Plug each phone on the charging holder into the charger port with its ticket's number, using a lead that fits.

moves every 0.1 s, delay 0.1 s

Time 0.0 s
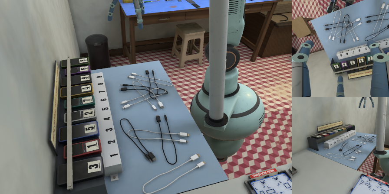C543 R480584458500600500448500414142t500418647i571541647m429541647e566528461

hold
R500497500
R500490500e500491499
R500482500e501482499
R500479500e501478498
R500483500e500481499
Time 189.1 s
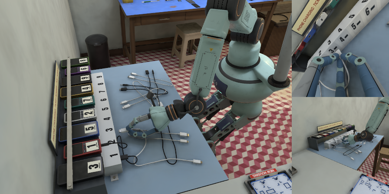C543 R481658380408538486531589533005t500488647i509504647m491504647e560563432

R500500500
hold
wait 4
R496501498501499499500
R493502496
R495502497501499499500
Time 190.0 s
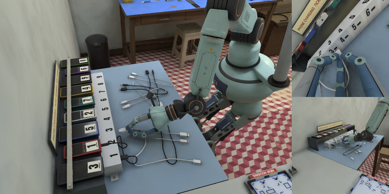C543 R480658380409538486531589534005t500488647i509504647m491504647e560563432

hold
hold
hold
hold
R498500500501500499500
R496500500
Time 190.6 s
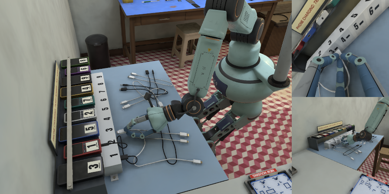C543 R479659379409539485532588535005t500488647i509504647m491504647e559563432

R496500500
R497500499
R497500499
R497500499
hold
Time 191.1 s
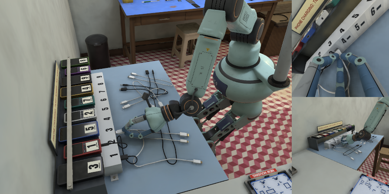C543 R477659379409540486533588536005t500488647i509504647m492504647e559564433

R497499499
hold
hold
R497499499
R496499499
R495498499500500500500
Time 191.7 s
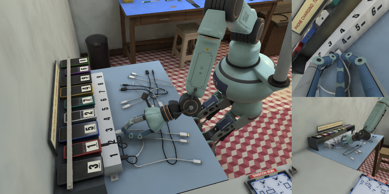C543 R477659379409540486533587536005t500488647i509504647m492504647e558564433

R495498498
hold
hold
hold
R495500499
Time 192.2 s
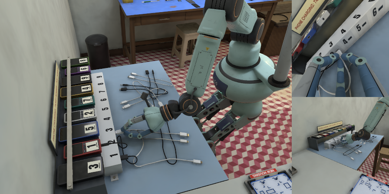C543 R476658378410540486533587536006t500488647i509506647m492505647e558564433

R493499499
R492499498
R492499498
R492499498
hold
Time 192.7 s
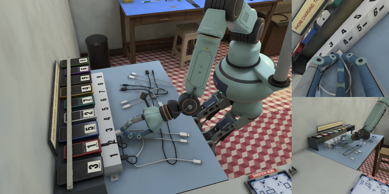C543 R476658378410541486533587536007t500488647i509507647m492506647e558564433

hold
hold
R491499498
R489499498
R489499498
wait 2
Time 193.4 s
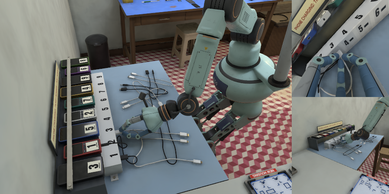C543 R475658378410541486534587536008t500488647i509508647m492507647e558564433

R491499498
R490499498
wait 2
R492500499
R493501499
R495501500
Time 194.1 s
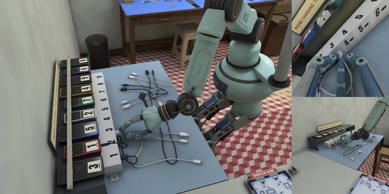C543 R475658378410541486534587536008t500488647i510508647m492508647e558564433

R496501500
R497501500
R499500500
R500500501i495498498
R501501501m505498498
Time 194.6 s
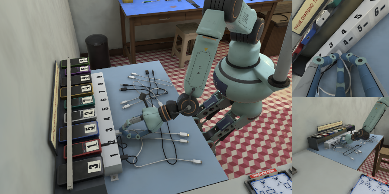C543 R475658378410540486533587536006t500488647i509505647m492505647e558564433

hold
R501500500i496500499m506499498
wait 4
Rt500491500i510506499m489507499
Ri512508498m487508498
Ri512507498m486509498
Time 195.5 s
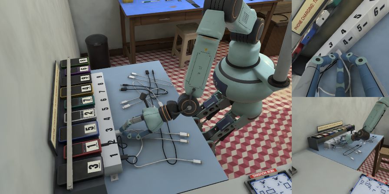C543 R475659378409540486533587536013t500484647i512507647m488507647e558564433

Ri505503500m495503500
Ri500500501m500500501
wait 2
Rm501499500
R501499500
R502498501
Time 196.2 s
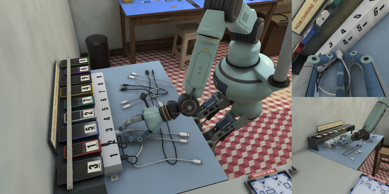C543 R475658378409540486533587536027t500479647i519511647m481511647e558564433

R504496501
R506493502
R509487502
R512479503
R515474505
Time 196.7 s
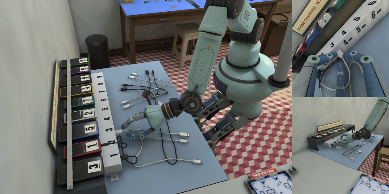C543 R478655379409540485533587536027t500479647i518511647m481510646e560561434

R517471505
R517472504
R515475504
R510482503
R504491501
